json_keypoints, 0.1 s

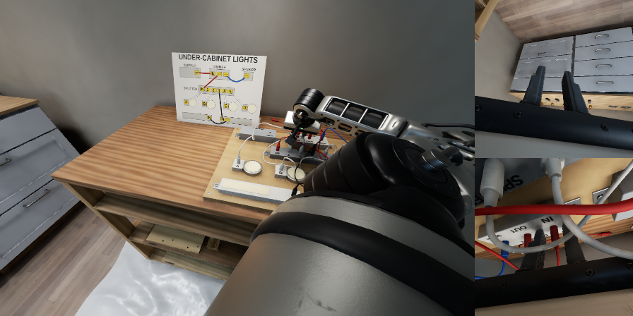R 227 -630 63, 15 -57 -81, 97 25 0, 26. L 531 399 257, 58 -5 -82, 8 100 0, 26. Base. Head -52 41. Camera 92 -66 399, 46 -60 -66, -79 -61 0
{"right": {"points": [208.9, -561.5, 160.0, 204.5, -635.9, 63.2, 248.5, -624.4, 63.1]}, "left": {"points": [462.0, 404.6, 354.8, 533.1, 421.8, 257.0, 529.2, 376.3, 256.9]}, "base": [0.0, 0.0, 0.000], "head": [-0.911, 0.717]}

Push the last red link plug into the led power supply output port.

{"right": {"points": [208.7, -560.6, 162.1, 204.4, -634.9, 65.2, 248.4, -623.3, 65.1]}, "left": {"points": [462.0, 404.3, 354.7, 533.1, 421.5, 256.9, 529.2, 376.0, 256.7]}}
